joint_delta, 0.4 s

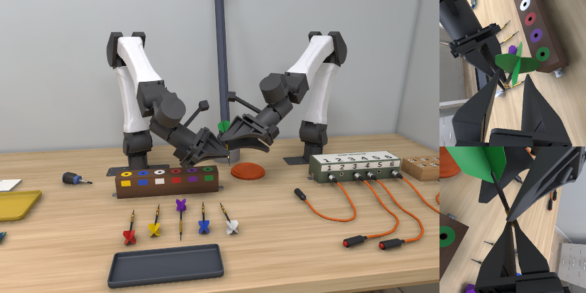R joints 23 -12 137 15 48 77, 281 -47 911, 17 80 -58, 54 42 73, 5. L joints 49 -16 139 4 76 102, 242 -39 927, 32 -75 -58, -55 34 -76, 38. Camera 1058 -167 1213, -93 13 -34, 14 99 -1

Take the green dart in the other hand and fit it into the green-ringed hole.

R502500502500500500495 L500501497496500500462
